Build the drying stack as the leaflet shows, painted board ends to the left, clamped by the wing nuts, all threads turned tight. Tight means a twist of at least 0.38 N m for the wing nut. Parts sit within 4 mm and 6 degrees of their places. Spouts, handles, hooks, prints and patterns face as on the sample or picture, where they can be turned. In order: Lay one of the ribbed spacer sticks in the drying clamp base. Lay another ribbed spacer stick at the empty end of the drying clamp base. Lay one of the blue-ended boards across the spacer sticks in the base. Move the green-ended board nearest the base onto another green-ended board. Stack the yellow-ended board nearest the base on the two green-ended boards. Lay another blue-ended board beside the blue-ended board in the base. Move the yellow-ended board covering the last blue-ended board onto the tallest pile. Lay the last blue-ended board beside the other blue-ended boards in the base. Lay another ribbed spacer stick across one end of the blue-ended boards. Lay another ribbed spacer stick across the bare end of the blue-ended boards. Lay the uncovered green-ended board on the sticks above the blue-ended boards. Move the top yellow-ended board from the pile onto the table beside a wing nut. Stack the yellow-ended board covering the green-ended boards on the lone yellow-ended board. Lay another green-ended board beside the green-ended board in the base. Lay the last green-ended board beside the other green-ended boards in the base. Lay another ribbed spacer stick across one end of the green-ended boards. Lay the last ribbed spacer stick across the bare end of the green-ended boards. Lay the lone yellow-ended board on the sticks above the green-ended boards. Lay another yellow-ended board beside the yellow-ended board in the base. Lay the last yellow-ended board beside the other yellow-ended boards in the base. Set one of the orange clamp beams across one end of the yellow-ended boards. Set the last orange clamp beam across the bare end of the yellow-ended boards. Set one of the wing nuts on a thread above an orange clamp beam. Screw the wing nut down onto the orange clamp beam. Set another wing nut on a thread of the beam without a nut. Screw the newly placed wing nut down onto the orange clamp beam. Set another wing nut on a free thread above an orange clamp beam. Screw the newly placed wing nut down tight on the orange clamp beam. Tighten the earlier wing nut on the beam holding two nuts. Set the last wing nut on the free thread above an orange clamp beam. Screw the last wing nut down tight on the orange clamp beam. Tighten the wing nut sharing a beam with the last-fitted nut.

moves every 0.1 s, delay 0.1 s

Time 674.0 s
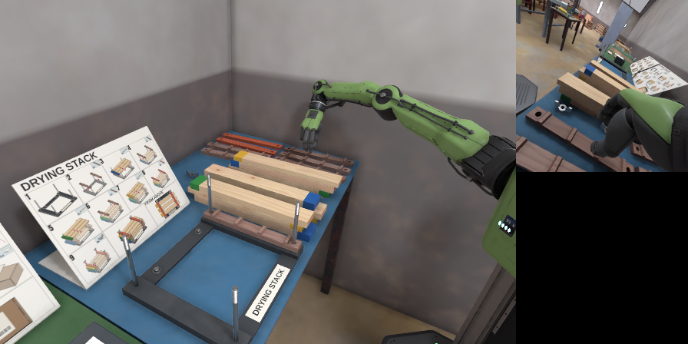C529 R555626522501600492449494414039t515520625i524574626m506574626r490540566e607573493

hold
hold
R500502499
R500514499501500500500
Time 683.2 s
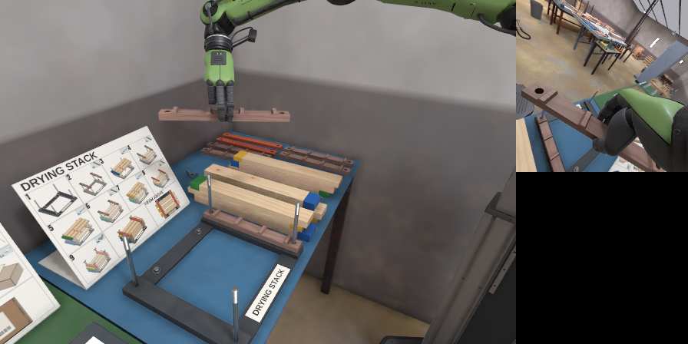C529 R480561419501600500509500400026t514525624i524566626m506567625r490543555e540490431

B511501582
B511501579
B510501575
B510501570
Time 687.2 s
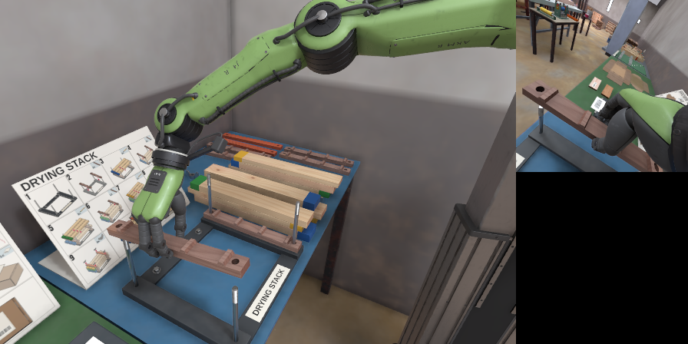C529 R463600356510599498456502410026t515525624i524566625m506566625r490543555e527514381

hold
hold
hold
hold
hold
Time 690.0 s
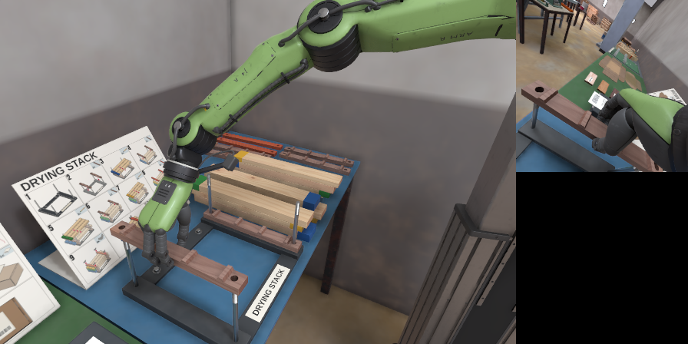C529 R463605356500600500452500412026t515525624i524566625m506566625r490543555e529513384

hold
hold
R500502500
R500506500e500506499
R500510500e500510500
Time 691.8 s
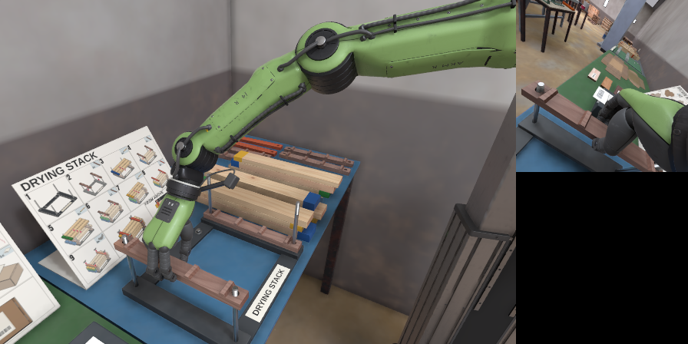C529 R463616356500600500453500412026t515525624i524566625m506566625r490543555e529524384

R499524500e500522500
R499523500e500522500
R499524499e500522500
R499523499e500521500
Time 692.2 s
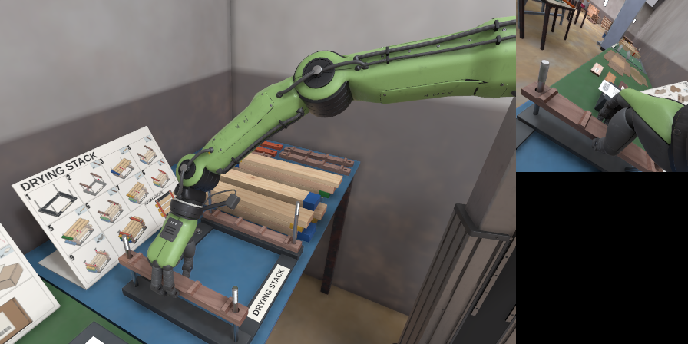C529 R463626356499600500452500412026t515525624i524566625m506566625r490543555e529535384

R499523500e500522500
R499523500e500522500
R499522500e500522500
R498520500e499521499
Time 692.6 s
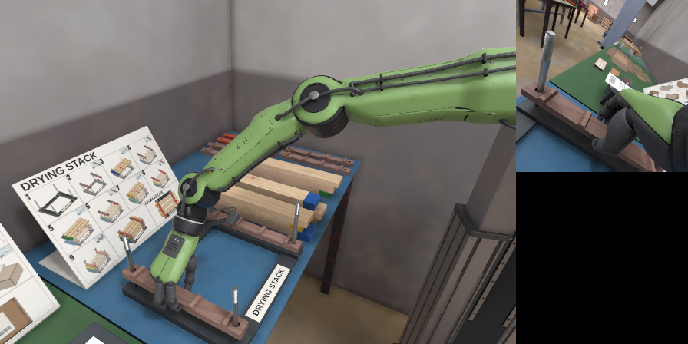C529 R463637356500600500453500412026t515525624i524566625m506566625r490543555e529545384

R498516500e498519498
R499510500e499512498
hold
hold
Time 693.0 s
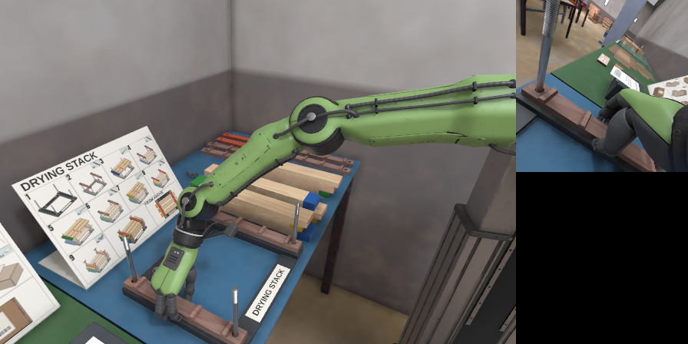C529 R462644356501600500453500412026t515525624i524566625m506566625r490543555e529553384

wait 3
Rt501514497i498493498m500494498
Rt500502500i500499500m500499500
Rt500499500i500501500m500501500
Rt500498500i501502500m500503500
Rt500497500i500504500m500504500
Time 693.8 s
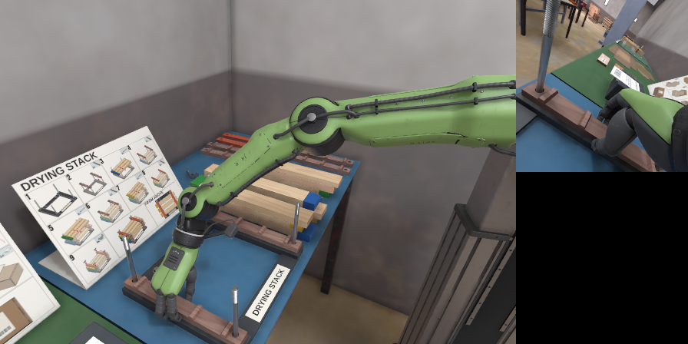C529 R462643356500600500453500412029t514523625i524567626m506567626r490543555e529553384

Rt500495500i500507500m500506500r500499502
Rt500497500m500506500r500499505
Rr500499505
Rt501500500r500499505
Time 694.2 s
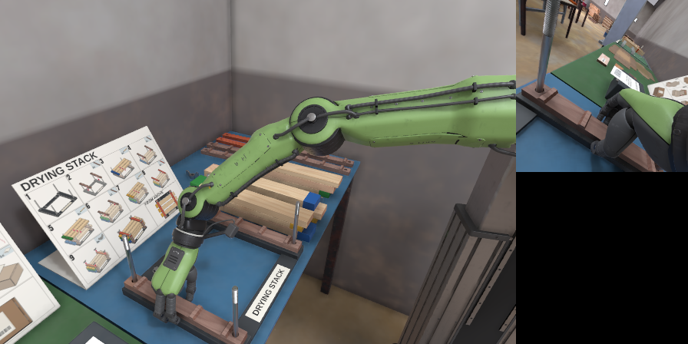C529 R462644356500600500453500412038t514519625i524572626m506572625r490542557e529553384

Rr500499505
Rr500499505
Rm500499500
hold
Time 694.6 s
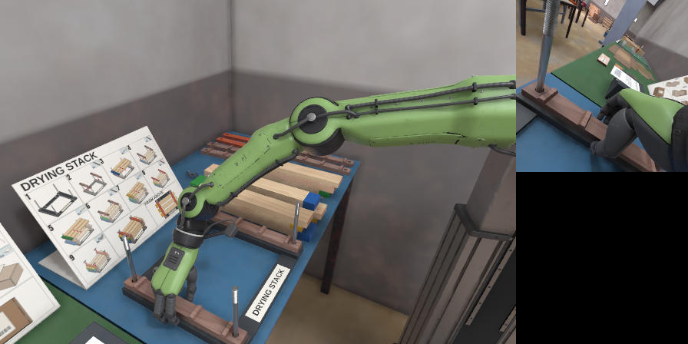C529 R462644356501600500453500412041t515519625i524574625m506575625r490541564e529553384

hold
R500490499501499496500
R499478499502498493500
R498470501501496492500
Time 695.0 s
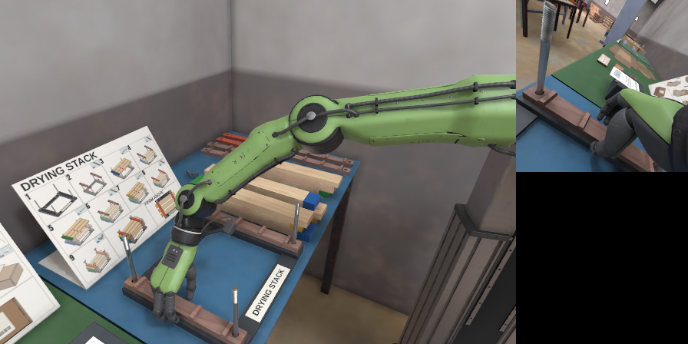C529 R463642356503600500453501412040t515519625i524574625m506574625r490540566e528552383

R500468503499493493500
R504475505497489496500
R509484507496485499500
R512490508495483501500
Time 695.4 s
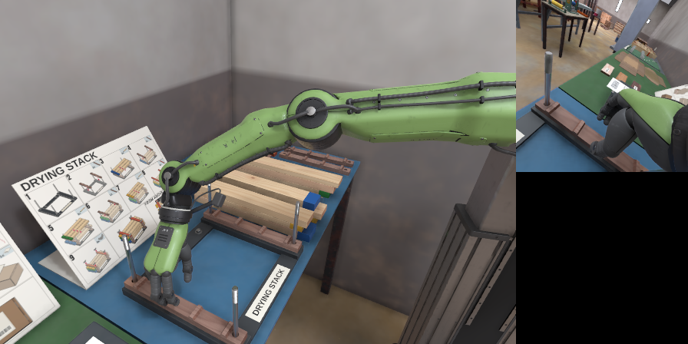C529 R463630357512599500463504407040t515519625i524574625m506574625r490540566e526548380

R514492508495482502500
R515493509495482502500
R514492509496482503500
R510494507497486503500
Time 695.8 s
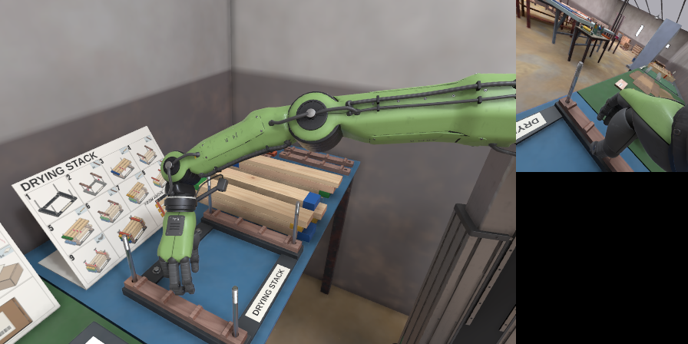C529 R469626361510599495492496400040t515519625i524574625m506574625r490540566e527549381

R506496505499491502500
R504498503500495501500
hold
hold
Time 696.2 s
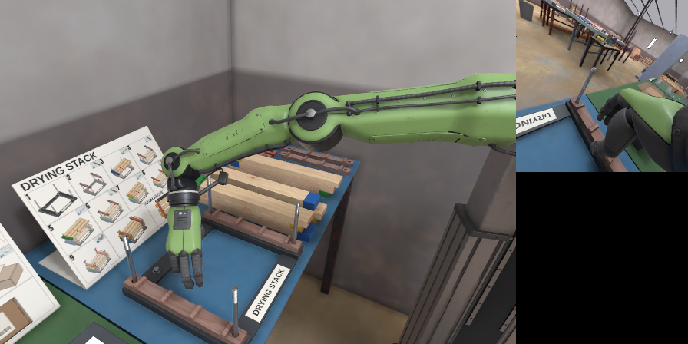C529 R471624363507600494505494400040t515519625i524574625m506574625r490540566e527550381

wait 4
B499500497
B496500486
B492500471
R500499503 B488500456
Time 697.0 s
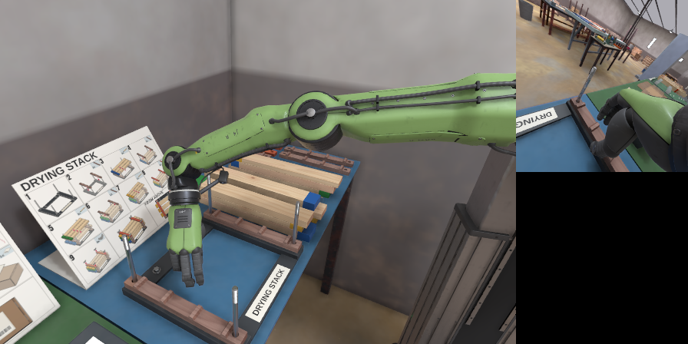C529 R471624365508600495504494400040t515519625i524574625m506574625r490540566e527549384

R501499504 B484501444
B482501435
R501500502500501500500 B480501430
B480501428
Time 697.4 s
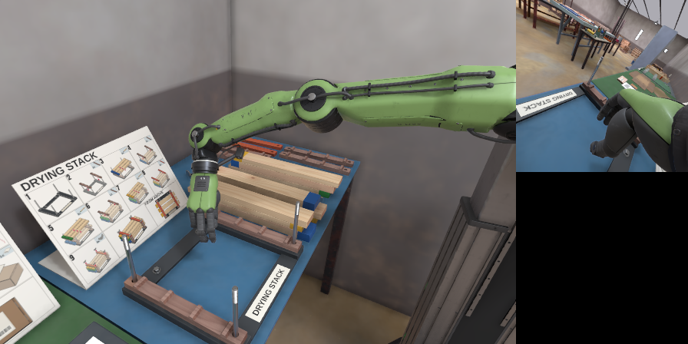C529 R475624395507600494491494401040t515519625i524574625m506574625r490540566e534549409

R501499500 B480501428
B481501431
B483501439
B486501449
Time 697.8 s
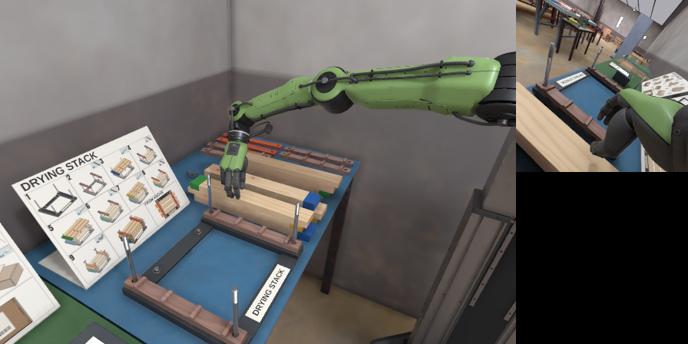C529 R490624445505600492467494406040t515519625i524574625m506574625r490540566e549550441

B489501462
R499500497 B493500477
R499500497 B497500492
R498500496
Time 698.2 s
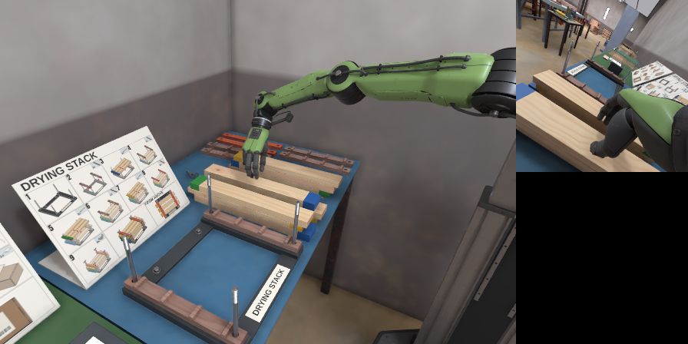C529 R503624468504600491456494410040t515519625i524574625m506574625r490540566e561550458

hold
hold
R501499501
hold
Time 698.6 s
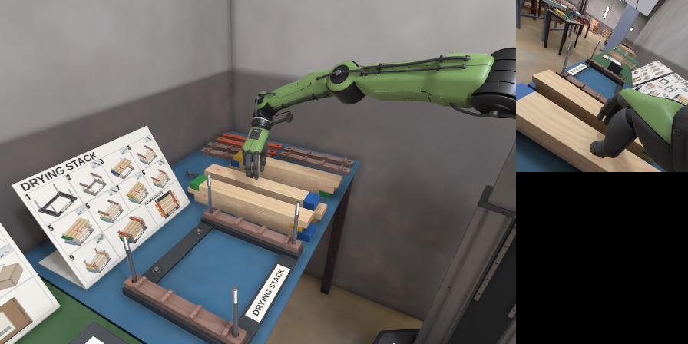C529 R503624468504600492456494411040t515519625i524574625m506574625r490540566e561549457

hold
Rm500501500
R501502500501500500500t500492500i500509500m500509500
R502505501t500486500i500515500m500515500
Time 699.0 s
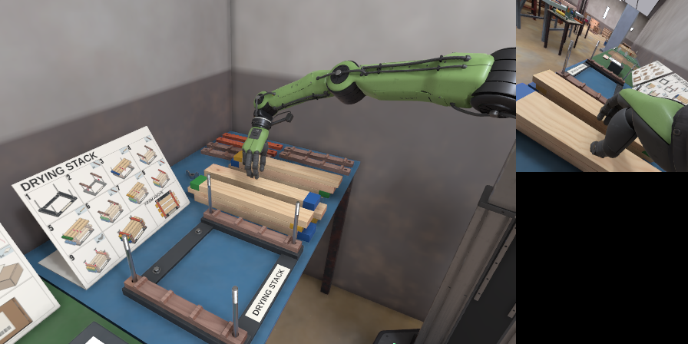C529 R503624468504600492456494411040t515519625i524574625m506574625r490540566e561549457

R503507501502500500500t500487500
R503508501502500500500
R502508501502500500500
R501507500
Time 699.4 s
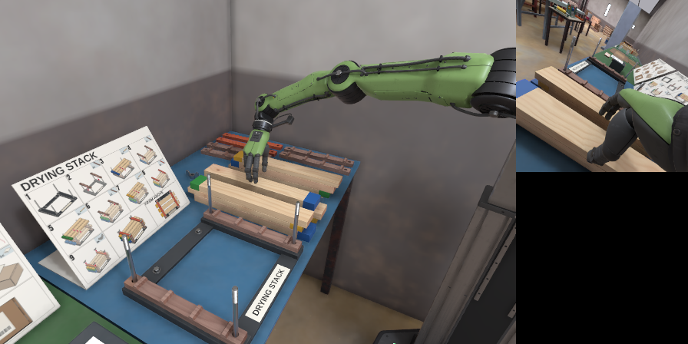C529 R504627469504600494456497410068t515506625i524589626m506588625r490540566e561549458

R501505500501500501500
R500503500
R500504500501501501500
R501506500
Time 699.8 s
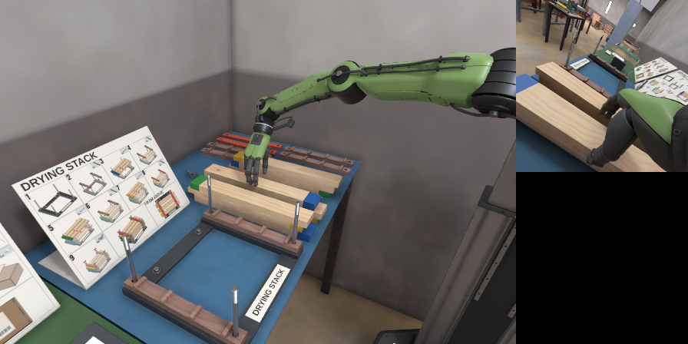C529 R504629469503600496455498411070t515504625i524589625m506589625r490540566e562550458

R500506500501501501500
R500506500
R500505499501500501500
R500505499501500501500
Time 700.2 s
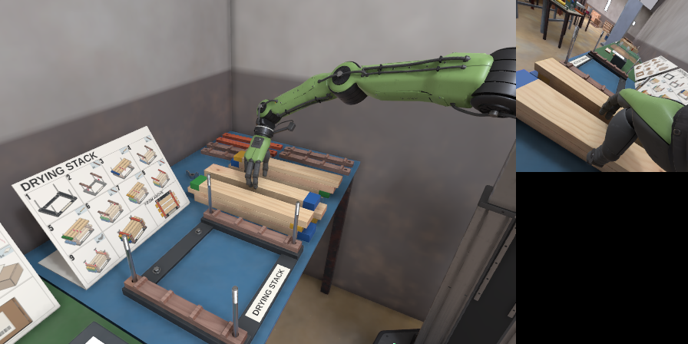C529 R504632469502600497454498411070t515504625i524589625m506589625r490540566e562550459

R500505500
R501505500501501500500
R500504500501501501500
R500503499501501501500
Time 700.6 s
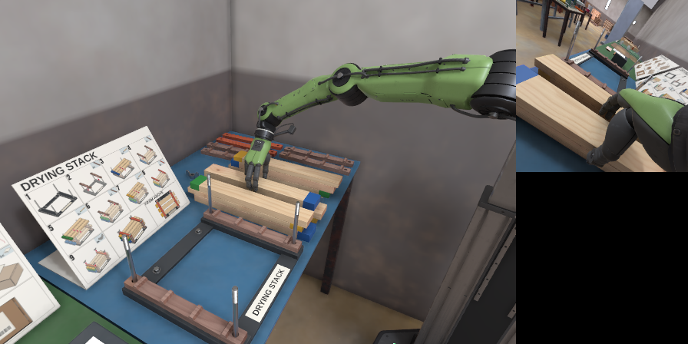C529 R504635469502600498454499411070t515504625i524589625m506589625r490540566e563551459

R501502499
R501501500
hold
hold
hold
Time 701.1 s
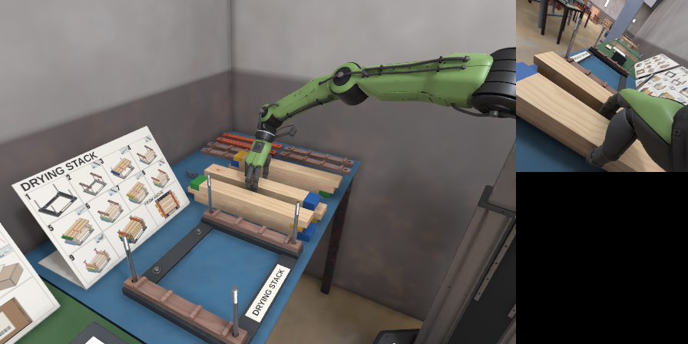C529 R504636469501600499453500412070t515504625i524589625m506589625r490540566e563551459

Rt500504500i500495500m500495500
hold
Rm500495500
Rt500504500i500495500m500495500
Ri500495500m500495500
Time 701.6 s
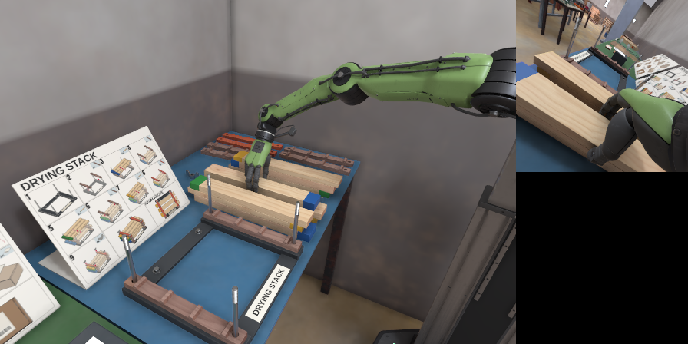C529 R504636469501600499453500412062t515508625i524585625m506584625r490540566e563551459

Rt500503500i500495500m500495500
Rt500504500i500495500m500501500
Rt500503500i499498500m500498500
Rt501514498i499494499m500493498r500500498
Rt501525496i499489498m500488497r500500497
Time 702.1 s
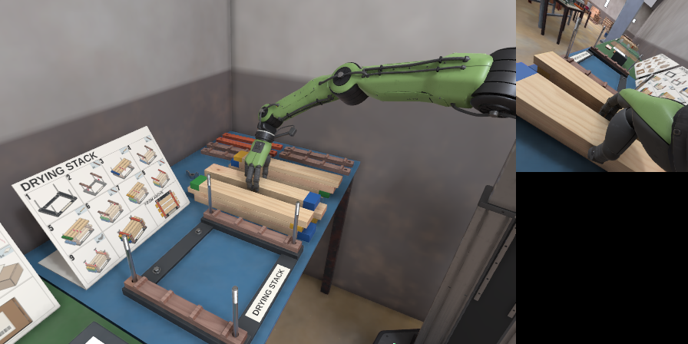C529 R504636469501600499453500412055t515510625i524580626m506580626r490540566e563551459

Rt502528495i499487498m500487497
Rt502529495i499485498m500485497r500500497
Rr500500497
hold
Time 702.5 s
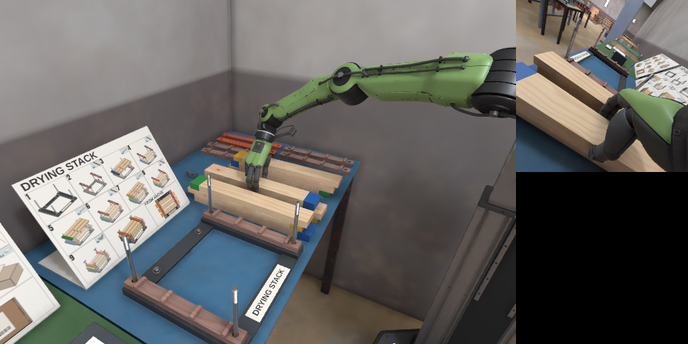C529 R504636469501600499453500412052t515512624i524579625m506579625r490540562e563551459

Rr500500497
R500498500
R500494500e500494500
R500487500t502529494r500501498e500487500
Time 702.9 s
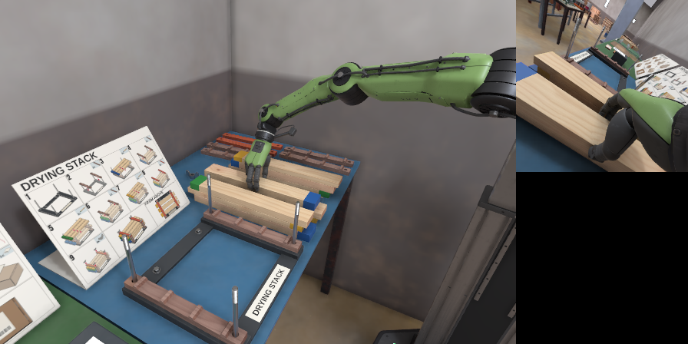C529 R504635469501600499453500412052t515512625i524579625m507579625r490540559e563551459

R500480499e499481500
R501473499e499478499
R501471499r500501499e498476499
R501473500e499476499
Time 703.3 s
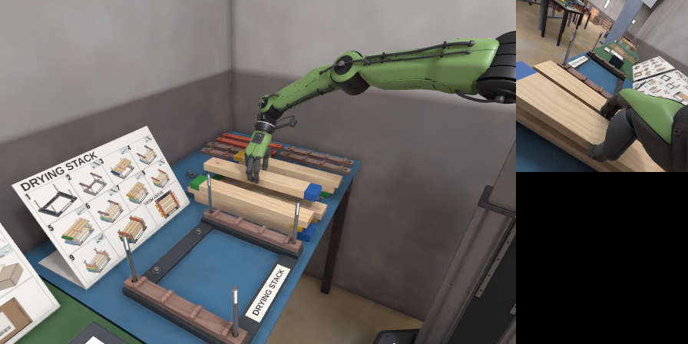C529 R504626469501600499453499412052t515512624i524579625m507579626r490541557e563544459

R501475500e499477500
R501474499e499477499
R501475499e499477500
R501475499e499477500
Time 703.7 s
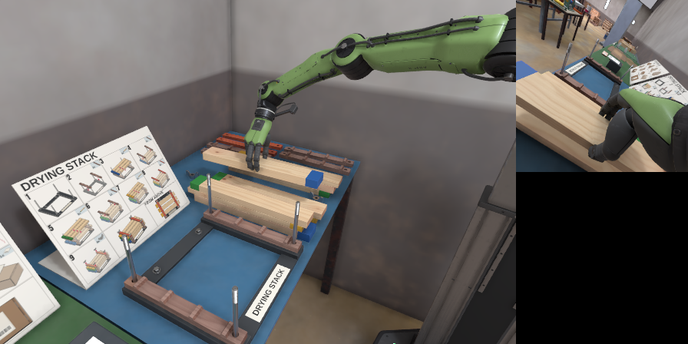C529 R504617469501600498453499412052t515512624i524579625m507579626r490542556e563533459

R502476499e500478500
R501476499e500477500
R501476499e500477500
R501475499e499477500
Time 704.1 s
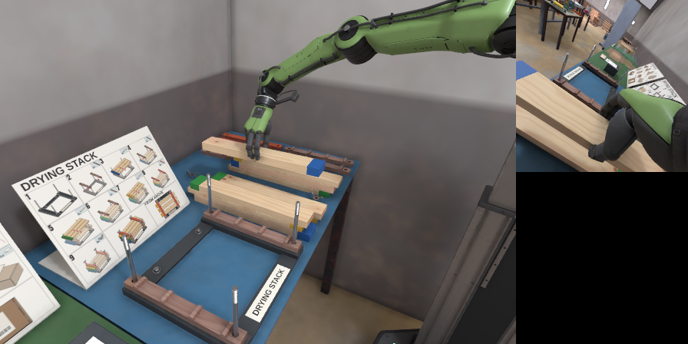C529 R504606469501600499453499412052t515512624i524579625m507579626r490542556e563523459

R501477499e500478500
R501481499e501478501
R501487499e501484501
R501493500
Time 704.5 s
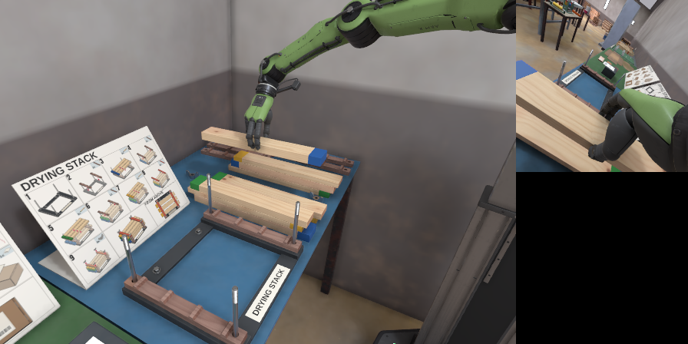C529 R504597469501600499453500412052t515512624i524579625m507579626r490542556e563514459

hold
hold
hold
hold
